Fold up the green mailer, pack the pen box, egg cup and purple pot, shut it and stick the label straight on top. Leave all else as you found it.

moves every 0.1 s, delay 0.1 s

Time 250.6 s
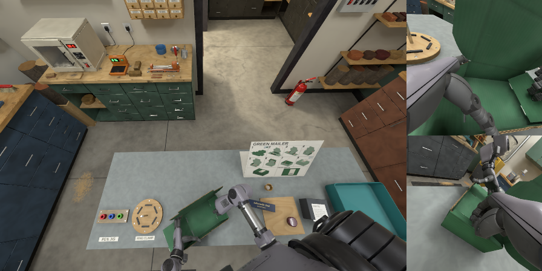C562 R526729248491600495416490447000t519558612i522565624m505565623r488541558l473539553e571647199 L482732228566562543563486423096t525539606i529370607m505369607r482372607l456381589e491638142

R510508504497499504500
R511508505496500506500t497478511i500496500m500496500r500499502l500500502
R512507505495500508500
R512507505494499509500r500500501
R511507504494499509500t497478510i500495500m500496500
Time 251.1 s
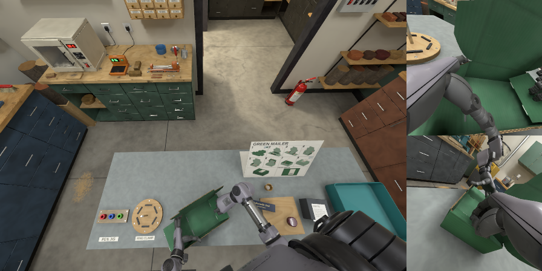C562 R527728249480597488418477448000t519559613i522566625m505566624r489540562l473539556e580648206 L482732228565563543563487424096t525539606i529370607m505369607r482372607l456381589e491638142

R509508503494500509500
R509508503495500508500
R509508503496500507500m500497499
R509508503496500506500
hold
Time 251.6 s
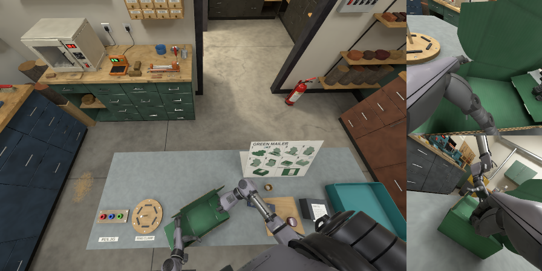C562 R527728249465591479423460451000t519560614i522565626m505564625r489541562l473539556e586649213 L482732228565563543563487424096t526539606i529370607m505369607r482373607l456381589e491638142

hold
hold
hold
hold
R501499499502502496500t497475510i500498499m500499499r500500501l500499501 L501504501
R495490497504504493500t496464511i501507500m500509500r500499502l500499502 L501505501
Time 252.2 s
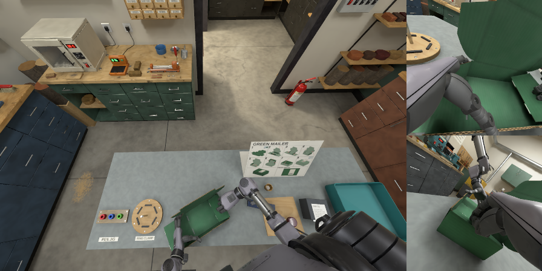C562 R527727249466592479422460452000t519557615i522565626m505564625r489541563l473538557e586649212 L482733228565562543563487424096t526539606i529370606m505369607r482373607l456381589e491639142

R493487496505503491500t497459510i502519500m500520501r500499503l500499502
R496489499507501489500t497459506i502521500m500521501l500500502 L501504501
R499491500507500488500t497459503
R502493501506500489500t497460500r500500501
R504496502505500491500t497461498i500502500m500502500
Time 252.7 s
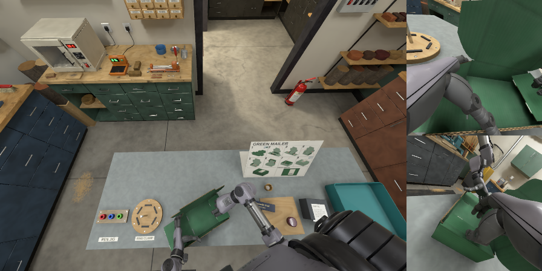C562 R524721248483598490415480452056t517516625i524586625m505586626r489540566l473538559e576646199 L482733227565563543563487424096t527539606i529370606m505369607r482373607l456381589e491639142

R503499501504500493500t497470496
R501498501 Li500502501
R502498501501500499500t500508501
Rt501516503
Rt501516503
